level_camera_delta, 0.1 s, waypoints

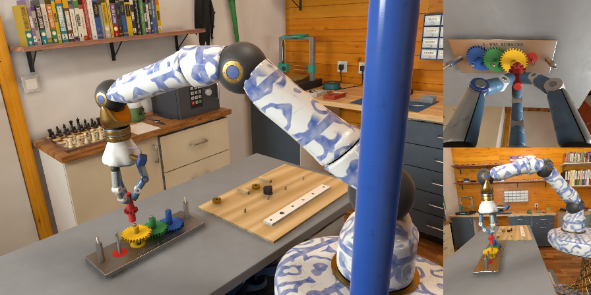R -258 414 862, 1 100 -1, -97 1 -25, 8, tips 0 -12 146, 11 6 146, -10 6 146. Base. Camera 573, -2 33 94, 100 7 0

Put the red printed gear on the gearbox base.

R465510476500500501492t500512494i485491491m516492490 B500500500
